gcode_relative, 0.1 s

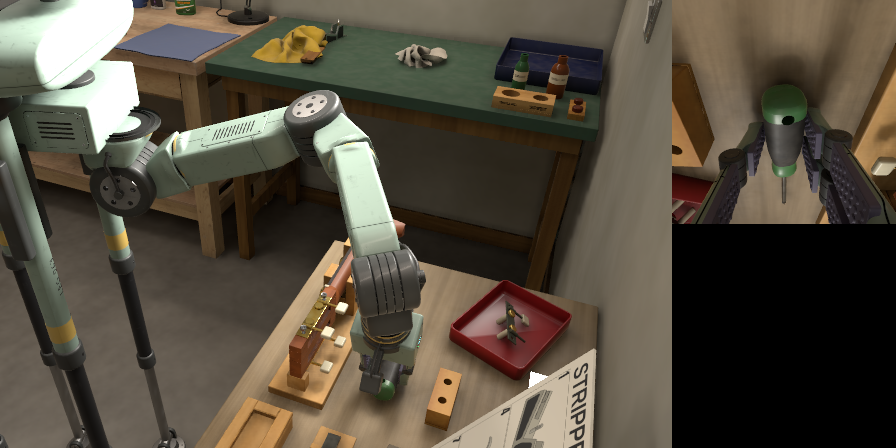R 688 -298 27, 9 32 -94, -96 28 0, 33. Base. Camera 626 -892 689, -3 82 -57, 100 5 3

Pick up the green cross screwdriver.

G91 G1 X0.0 Y0.0 Z0.0 A0.0 B0.0 C0.0 S0.0
